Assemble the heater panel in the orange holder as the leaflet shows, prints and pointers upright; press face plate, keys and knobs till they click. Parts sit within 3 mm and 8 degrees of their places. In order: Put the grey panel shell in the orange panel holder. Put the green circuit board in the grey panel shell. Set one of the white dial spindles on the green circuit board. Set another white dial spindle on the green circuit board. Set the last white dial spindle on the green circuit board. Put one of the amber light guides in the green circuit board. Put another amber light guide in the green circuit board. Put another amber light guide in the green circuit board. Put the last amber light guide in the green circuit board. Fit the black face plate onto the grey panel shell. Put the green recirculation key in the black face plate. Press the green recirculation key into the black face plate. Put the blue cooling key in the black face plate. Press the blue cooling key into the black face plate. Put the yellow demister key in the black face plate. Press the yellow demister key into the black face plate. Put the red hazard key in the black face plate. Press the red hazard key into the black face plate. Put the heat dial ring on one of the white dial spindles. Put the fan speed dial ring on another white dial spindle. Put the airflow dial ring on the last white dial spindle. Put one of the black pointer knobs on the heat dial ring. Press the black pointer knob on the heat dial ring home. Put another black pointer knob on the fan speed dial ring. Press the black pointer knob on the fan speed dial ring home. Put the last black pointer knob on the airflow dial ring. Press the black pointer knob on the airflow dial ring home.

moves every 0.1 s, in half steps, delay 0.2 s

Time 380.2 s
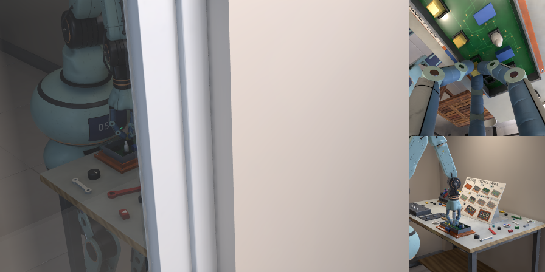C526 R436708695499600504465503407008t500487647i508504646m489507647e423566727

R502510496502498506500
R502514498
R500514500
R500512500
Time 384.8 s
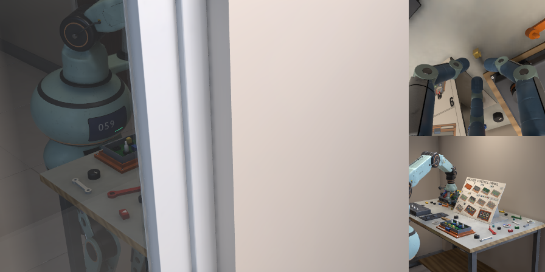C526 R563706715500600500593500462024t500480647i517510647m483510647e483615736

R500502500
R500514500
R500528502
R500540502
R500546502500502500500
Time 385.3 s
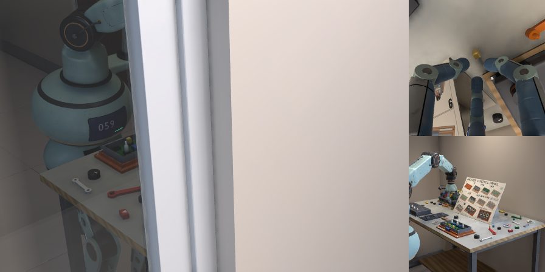C526 R563707715500600500593500462024t500480647i517510647m483510647e483616736

R500542500
R500526500
R500512500
R500504500
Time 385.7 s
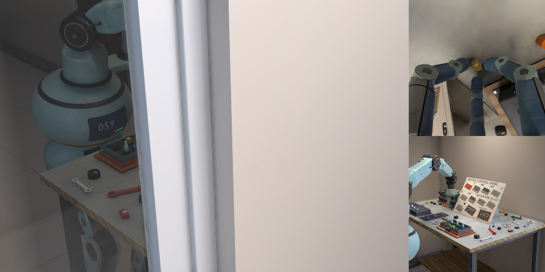C526 R563716716500600500592500461024t500480647i517510647m483510647e485620736

hold
Rt500505500i496497500m505497500
hold
Rt500505500i495497500m505496500
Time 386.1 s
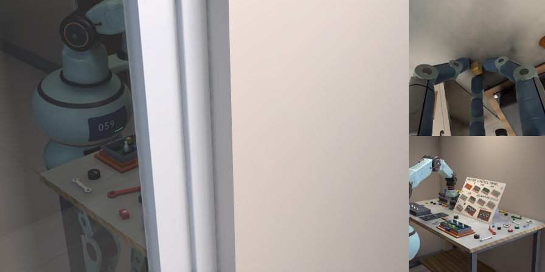C526 R563718716500600500592500461024t500480647i517510647m483510647e485621736

Rt500505500i495497500m506496499
Rt500505500i495497500m506496499
Rt500500499i495497500m501499499
Rt500503498i497498498m504497497
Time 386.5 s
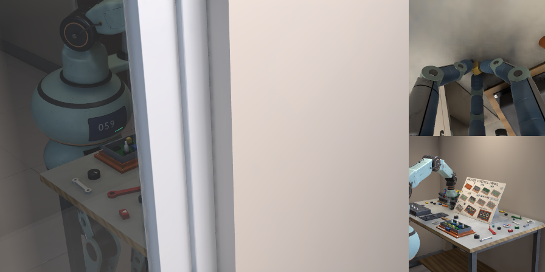C526 R563718716500600500592500461012t500485647i512507647m488507648e485621736

Rt500507497i494496496m509494495
Rt500507498i496498497m507495497
hold
hold
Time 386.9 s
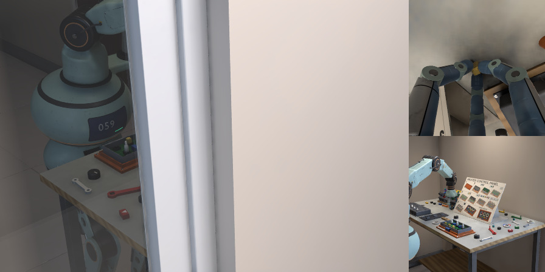C526 R563718716500600500592500461010t500486647i510505647m489507647e485621736

hold
R500484500
R498464500
R486438500500504500500
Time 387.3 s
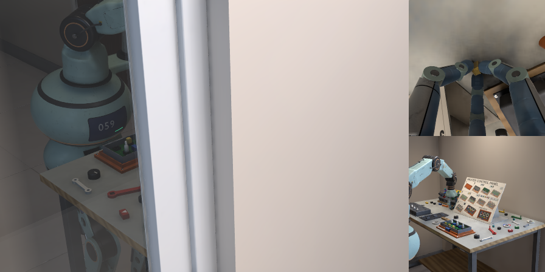C526 R563717716500600500592500461010t500486647i510506647m489507648e485621736

R466420499500510500500
R436426496500520500500i495497497m506494496
R408442493500528502500
R392464492502532502500t500506497m507493495
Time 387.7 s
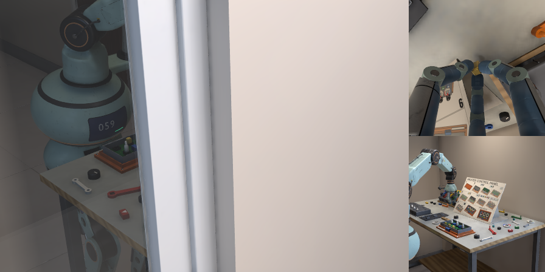C526 R558703715501600500590500456010t500486647i510506647m489507648e481610736

R386480490502534502500t500507496i494497497
R384492488502536502500
R384498488500536502500t500507497
R384500488500536502500m507493496
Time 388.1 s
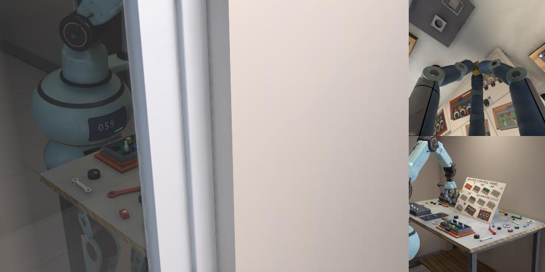C526 R534696713500600500577500436009t500486647i510506646m489507647e466588735

R386502486502536502500
R387502482502536502500
R389502478500536504500
R389500474500536504500
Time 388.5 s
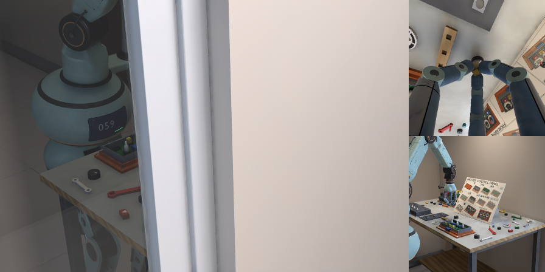C526 R509696709500600501556501417009t500486647i510506646m489507647e451576735

R389500472502534502500
R389498470502536502500
R391496470500536502500t500506497i496497498
R389496470500536504500t500507497i495497497m508492495
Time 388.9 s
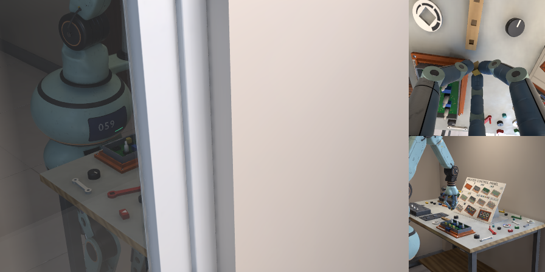C526 R484696703500600502531502405009t500486647i510506646m489507647e438568734

R389496470500536504500
R389496470500536502500
R391498470500536502500
R391500470500536504500
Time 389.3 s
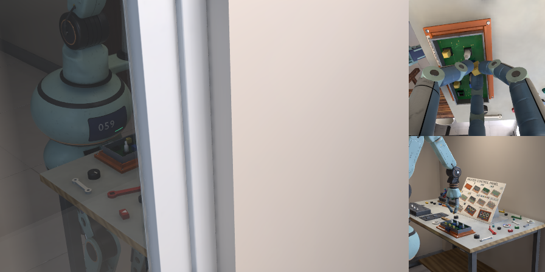C526 R460695696500600502504502400009t500486647i510505646m489507647e427564735

R391506470500536504500
R405516475498532504500
R421528481498526504500
R454540488500514502500
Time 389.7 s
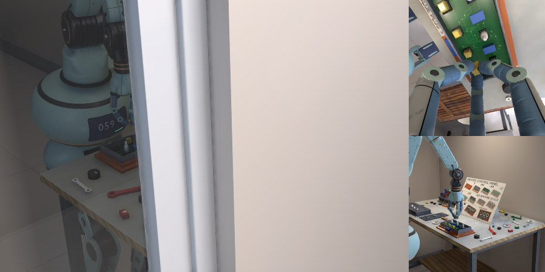C526 R436696690500600502476502403009t500486647i510505646m489507647e419562735

R482550493
R496544496t500506497i497498499m506493496
R500532498498500502500i498499499
R502516500
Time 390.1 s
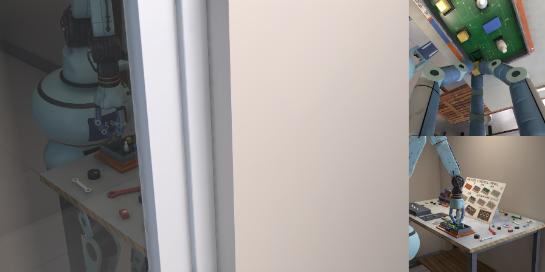C526 R428705688499600503467502405009t500486647i510505646m489507647e419565727

Rm506494497
R500500500500500500500
hold
hold
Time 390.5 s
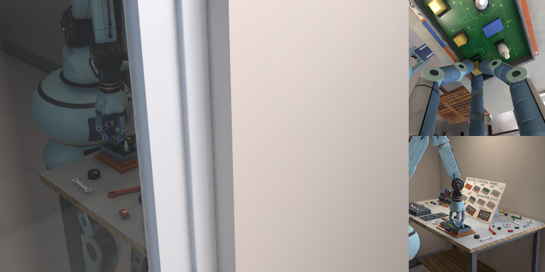C526 R428708688499600502467501406010t500486647i510506646m489507647e420567724

R500506500500498502500
R502514498500496502500
R502518498
R500516500
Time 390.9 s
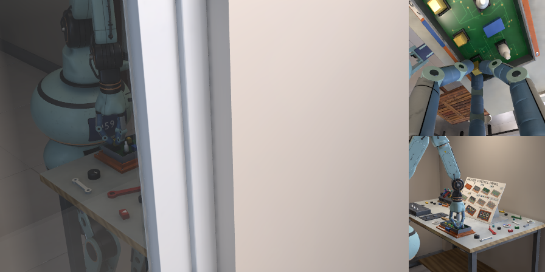C526 R428709688498600502468501405010t500486647i510506647m489507648e420567723

hold
hold
hold
R500502500t500504498i498499499m505495497
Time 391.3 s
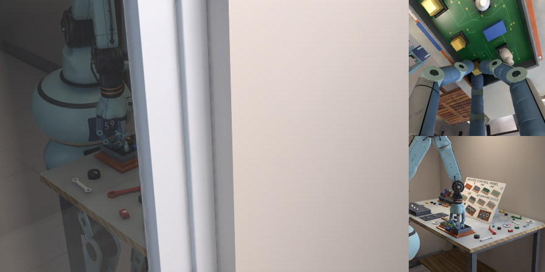C526 R428712688498600502469501405010t500486647i510506646m489507648e421569720

Rt500501500i499500500m502498499
Rt500499500i501501500m499501500
Rt500497500i503502500m497502500
Rt500495500i505503500m495502500
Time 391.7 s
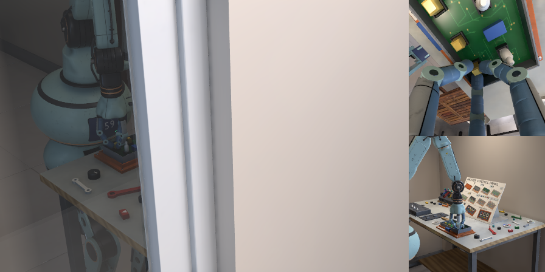C526 R428712688498600502469501405011t500485647i510506647m489507648e422569720

Rt500494499i505503500m494503499
Rt500498499i504502500m496501499
Ri504502501
R500498500i504502501m500499500
